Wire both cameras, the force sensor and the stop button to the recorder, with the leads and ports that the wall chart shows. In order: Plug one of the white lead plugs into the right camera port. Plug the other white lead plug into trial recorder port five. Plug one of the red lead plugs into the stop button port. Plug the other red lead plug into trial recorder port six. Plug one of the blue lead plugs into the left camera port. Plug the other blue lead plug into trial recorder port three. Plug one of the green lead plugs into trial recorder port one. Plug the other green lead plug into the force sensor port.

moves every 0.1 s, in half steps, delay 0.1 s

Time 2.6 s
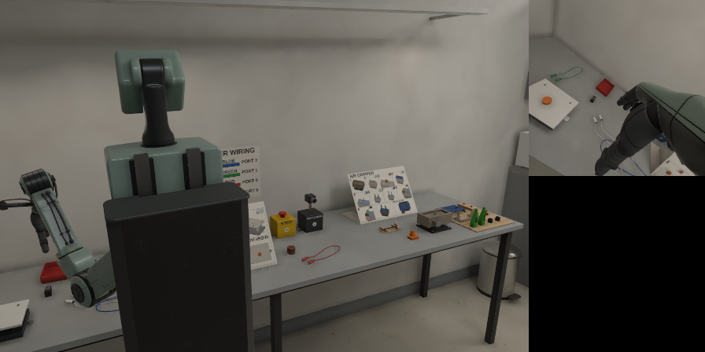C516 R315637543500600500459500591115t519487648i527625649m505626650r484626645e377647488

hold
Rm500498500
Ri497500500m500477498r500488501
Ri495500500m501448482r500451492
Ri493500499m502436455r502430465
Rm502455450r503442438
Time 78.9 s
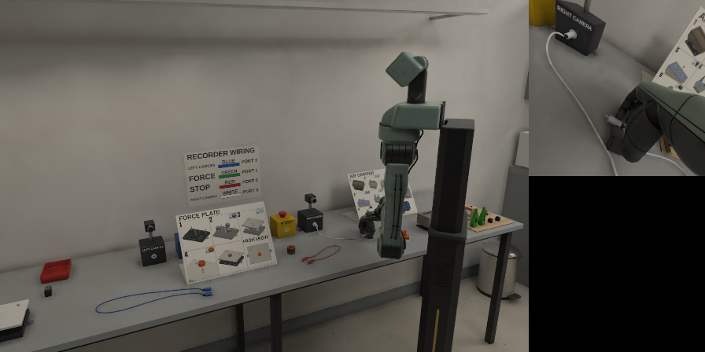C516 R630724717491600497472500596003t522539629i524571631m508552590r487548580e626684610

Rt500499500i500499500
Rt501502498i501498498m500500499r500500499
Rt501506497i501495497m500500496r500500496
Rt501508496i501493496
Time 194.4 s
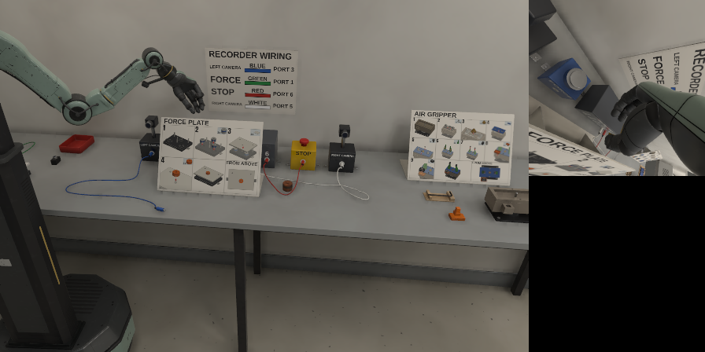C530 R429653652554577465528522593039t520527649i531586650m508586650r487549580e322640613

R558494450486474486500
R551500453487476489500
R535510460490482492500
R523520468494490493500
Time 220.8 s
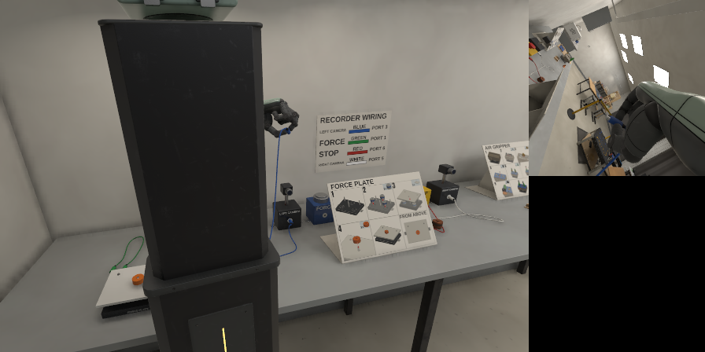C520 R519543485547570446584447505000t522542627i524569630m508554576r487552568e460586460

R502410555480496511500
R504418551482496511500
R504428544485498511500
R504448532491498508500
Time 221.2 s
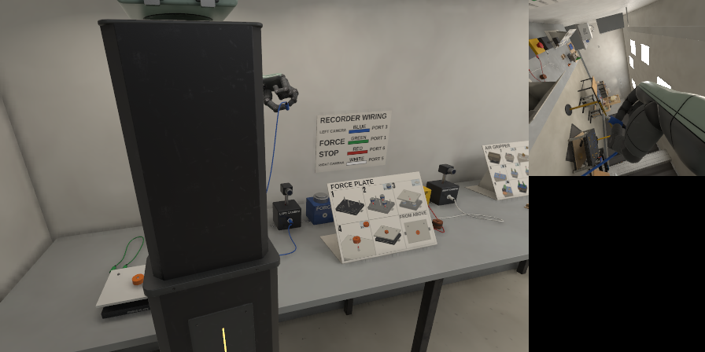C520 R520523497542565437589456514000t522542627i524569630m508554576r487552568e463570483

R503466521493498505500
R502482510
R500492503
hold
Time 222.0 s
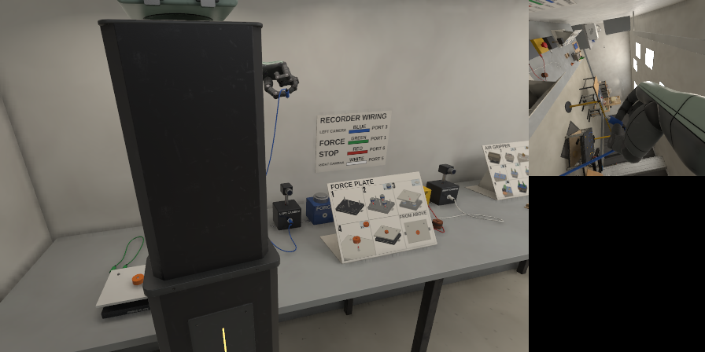C520 R520514502540563434590461517000t522542627i524569630m508554576r487552568e464562491

hold
hold
R500504500
R500512500e500512500
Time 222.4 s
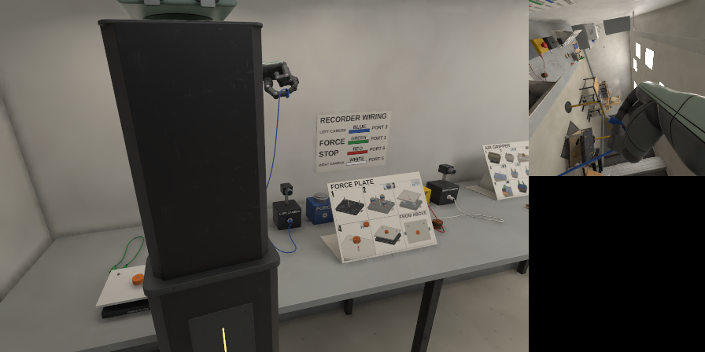C520 R520514502540563434590461517000t522542627i524569630m508554576r487552568e464562491

R498520499e500522503
R498528499e500530503
R500534500e500534500
R500542500e500540497
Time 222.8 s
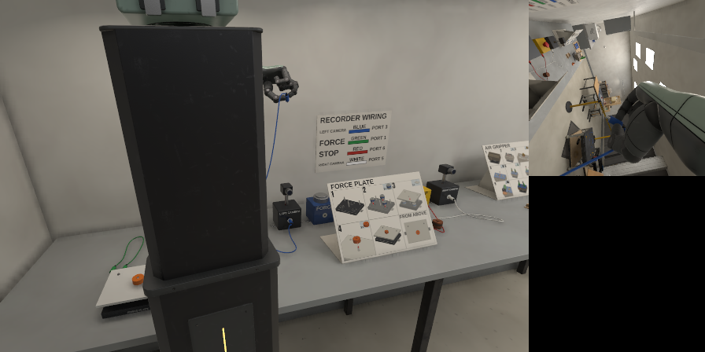C520 R520519502540563434590461517000t522542627i524569630m508554576r487552568e464567491

R500548500e500546494
R500548500e500546494
R500542500e500540500
R500540500e500540500
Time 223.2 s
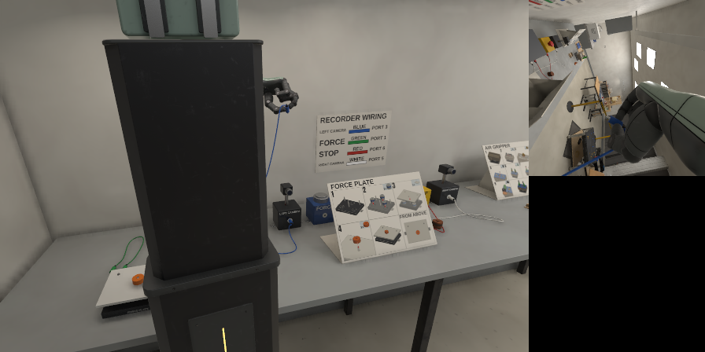C520 R520529502540563434590461517000t522542627i524569630m508554576r487552568e464576490

R500540500e500540500
R500538500e502538501
R500538500e502538501
R500538500e500538503
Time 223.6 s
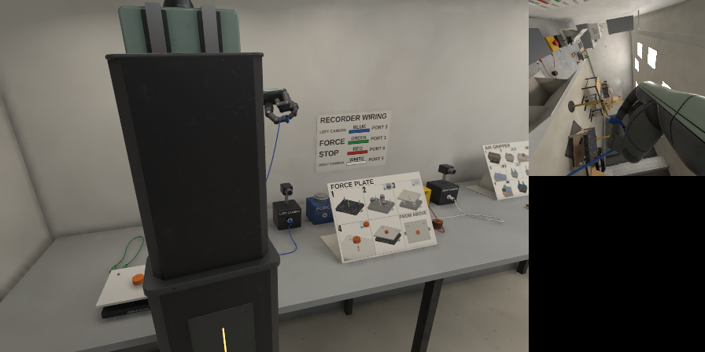C520 R520539502540563434590461517000t522542627i524569630m508554576r487552568e464587490

R500540500e500540500
R500538500e500540500
R500540500e500540500
R498540499e500540500
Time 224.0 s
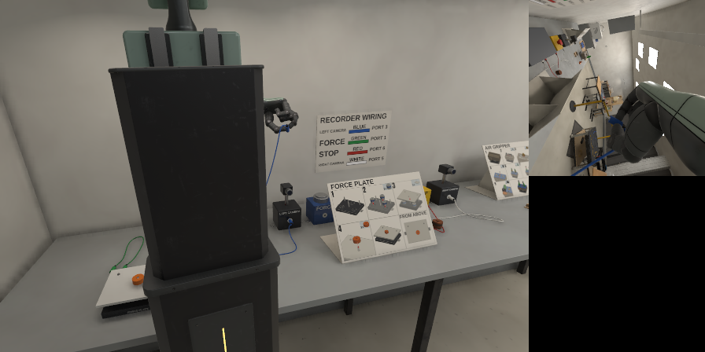C520 R520547502540563434590461517000t522542627i524569630m508554576r487552568e464594490

R498538499e500540500
R500538500t502508498i501492497e502538501
R500540500e500540500
R500540500e500540500
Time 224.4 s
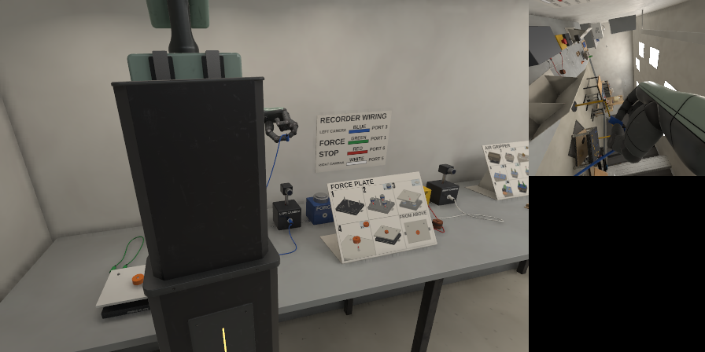C520 R520556502540563434590461517000t522542628i524569630m508554576r487552568e464603490

R500542500e500540500
R500540500e500540500
R500540500e500540500
R500536500e500538503
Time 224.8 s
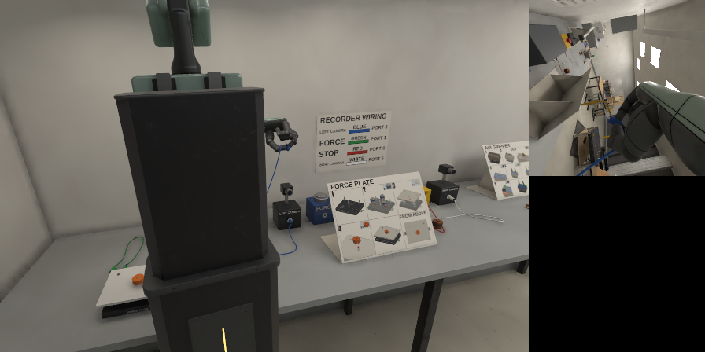C520 R520565502540563434590461517000t523542629i524569630m508554576r487552568e464612490

R500540500e500540500
R500540500e500540500
R500538500e500540500
R500538500e500540500
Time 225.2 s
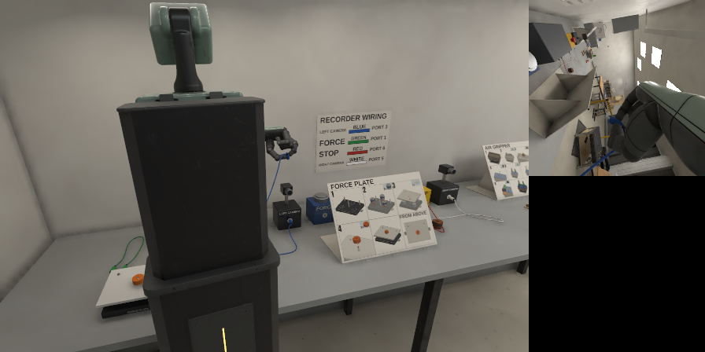C520 R520574502540563434590461517000t523542629i524569630m508554576r487552568e464621490

R500538500e500540500
R500540500e500540500
R498540499e500540500
R498538499e500540500
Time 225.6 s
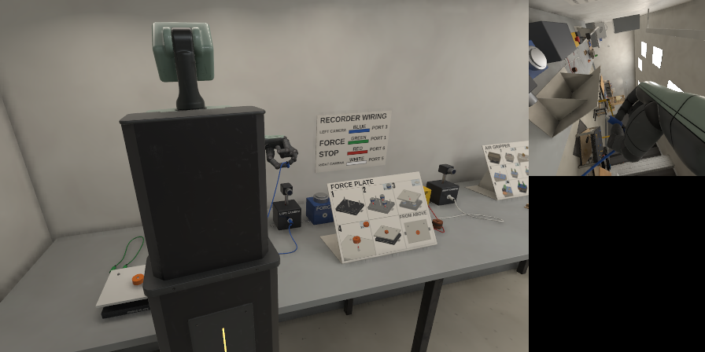C520 R520582502540563434590461517000t523542629i524569630m508554576r487552568e464630490

R500532500e502536504
R500526500e501530508
R500520500e500522506
R500512500
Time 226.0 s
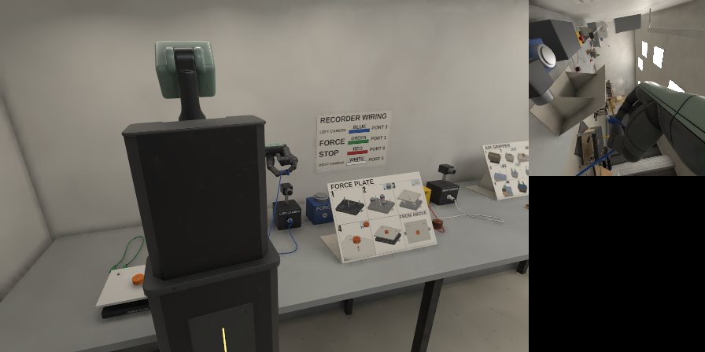C520 R520590502540563434590461517000t523542629i524569630m508554576r487552568e464638491

hold
hold
hold
hold
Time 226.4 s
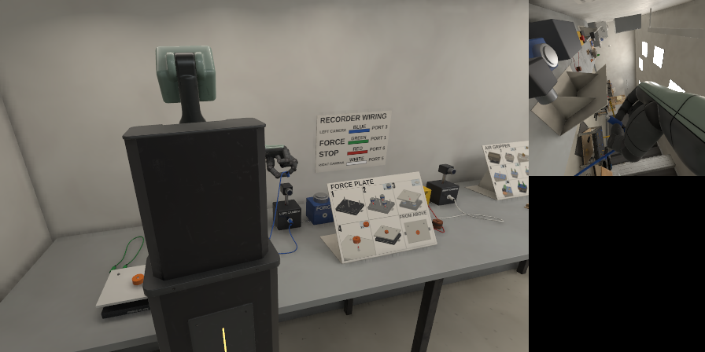C520 R520591502540563434590461517000t523542629i524569630m508554576r487552568e464639491

hold
R511504502500498503500
R524508505502494504500
R546516508506492505500
R563522513509488508500
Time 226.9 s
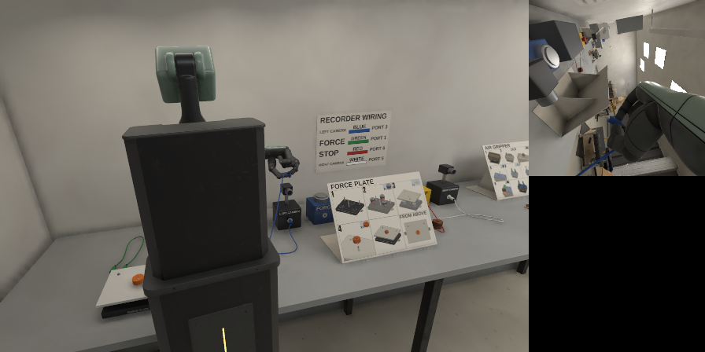C520 R524592503541565436591462519000t523542629i524569630m508554576r487552568e467639490

R581528517509484511500
R589530519511482512500
R594532520514480512500
R595534522515480510500
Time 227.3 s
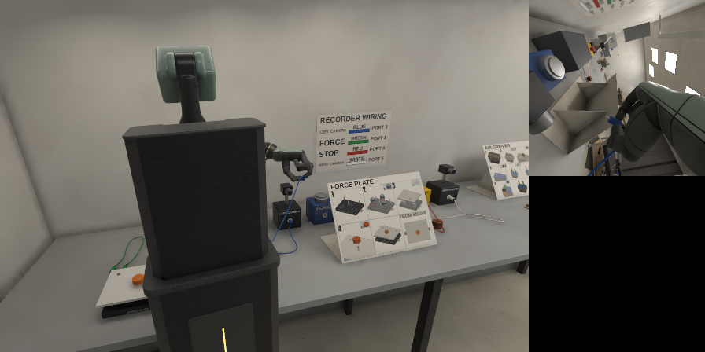C520 R539598506541571443591468526000t523542629i524569630m508554576r487552568e476639488

R595536522513480509500
R595536522512482508500
R594536520513486506500
R592538522513488503500
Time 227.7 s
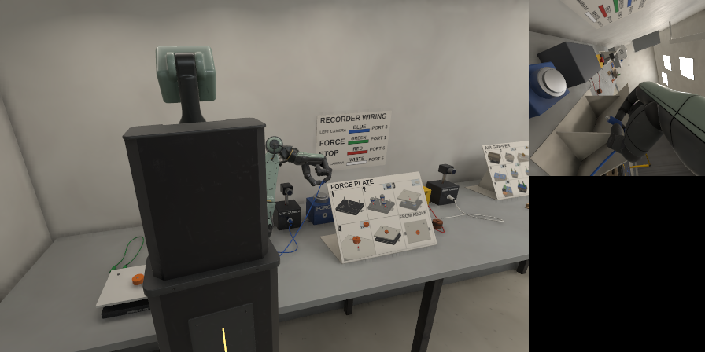C520 R561606512542579455589472535000t523542629i524569630m508554576r487552568e489639482

R592540522514490502500
R592544522513494501500
R591546523514498499500
R589548522517500496500
